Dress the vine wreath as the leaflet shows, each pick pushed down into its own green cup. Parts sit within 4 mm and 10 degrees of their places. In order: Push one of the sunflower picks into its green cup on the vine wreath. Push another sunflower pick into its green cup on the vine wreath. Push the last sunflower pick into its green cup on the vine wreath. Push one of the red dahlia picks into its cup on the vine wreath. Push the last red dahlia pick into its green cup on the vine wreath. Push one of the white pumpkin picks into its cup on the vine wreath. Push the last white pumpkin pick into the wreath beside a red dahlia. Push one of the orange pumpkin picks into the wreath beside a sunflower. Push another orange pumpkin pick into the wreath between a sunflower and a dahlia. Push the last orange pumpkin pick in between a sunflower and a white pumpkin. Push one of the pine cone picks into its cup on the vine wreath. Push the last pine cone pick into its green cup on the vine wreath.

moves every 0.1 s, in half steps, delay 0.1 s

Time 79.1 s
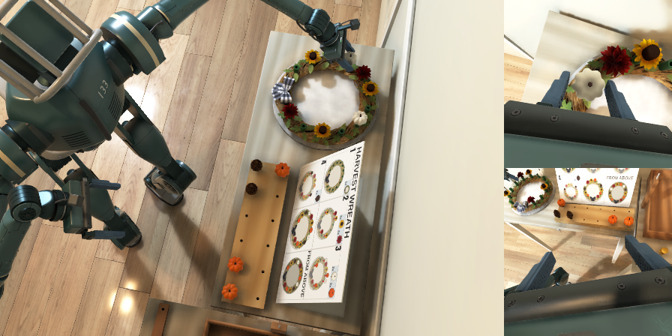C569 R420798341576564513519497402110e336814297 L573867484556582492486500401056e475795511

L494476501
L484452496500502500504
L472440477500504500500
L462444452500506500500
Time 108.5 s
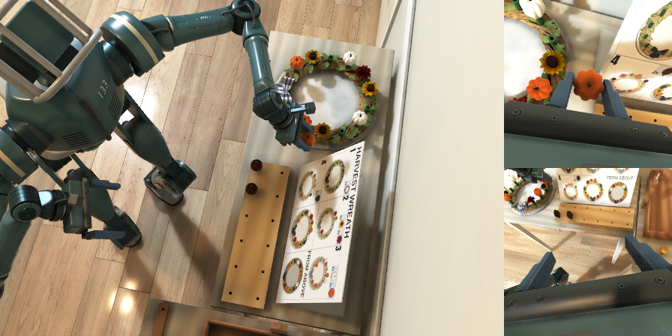C569 R420798341576564513519497402110e336814297 L538849408555583490482500402044e489811487

L555496548502466499500
L551498547500466500500
L547500544500464500500
L546498541500464500500
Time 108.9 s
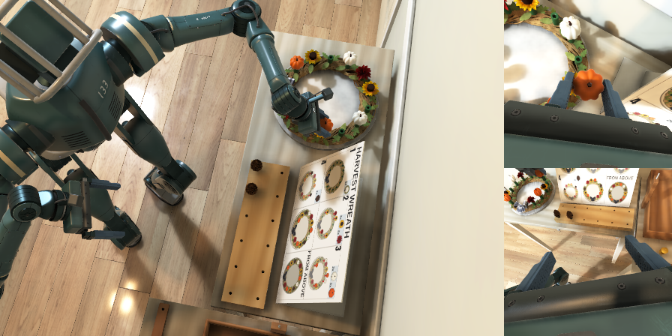C569 R420798341576564513519497402110e336814297 L550849419556583505509501400044e490811485

L542498539500466498500
L540500538500466498500
L551502545500472500500
L562504551500480500500
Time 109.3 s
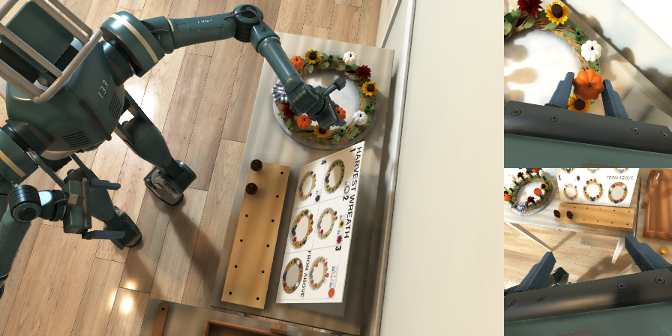C569 R420798341576564513519497402110e336814297 L560849428553582520535501406044e492812481

L558504551500488500500
L548504540500492498500
L528502521
hold
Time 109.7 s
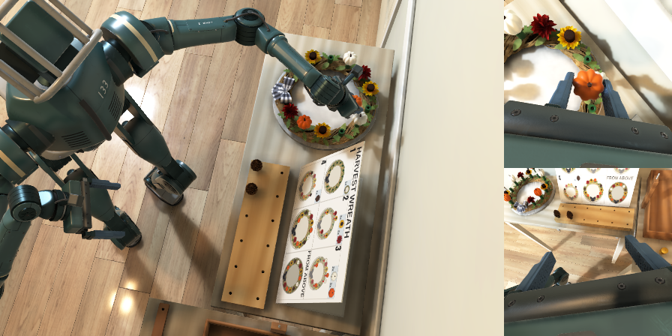C569 R420798341576564513519497402110e336814297 L572850438550583526545501411044e493811478

hold
hold
L518504510
L538508521
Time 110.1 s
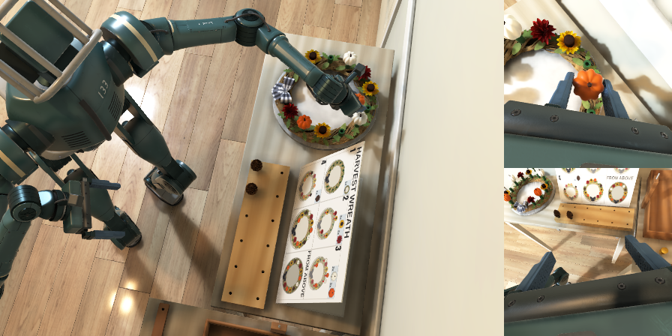C569 R420798341576564513519497402110e336814297 L573850438550582526545501411044e493811478

L549514526498502500500
L550520524
L539530519499500498500
L522538511
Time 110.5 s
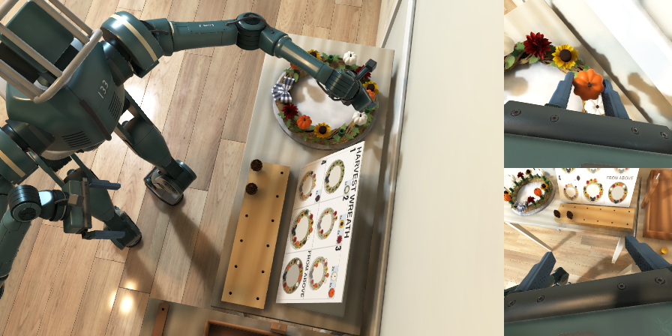C569 R420798341576564513519497402110e336814297 L582853443550583525545500411044e494812474

L509538506
L502530500
L500526500
L500526500
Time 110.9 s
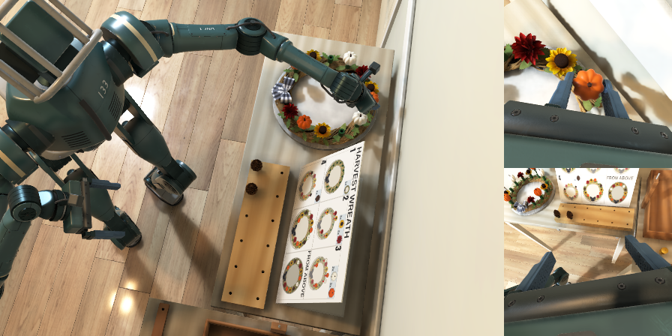C569 R420798341576564513519497402110e336814297 L585861445551582525545500411044e494814472

L500528500
L500526500
L500516500
hold
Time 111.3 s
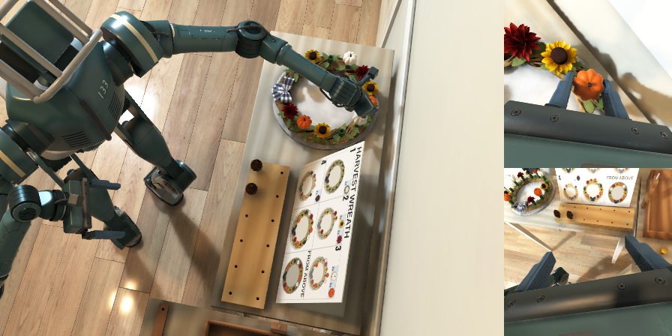C569 R420798341576564513519497402110e336814297 L585866445551582525545500411044e493816471

hold
L500506500500500502513
hold
hold
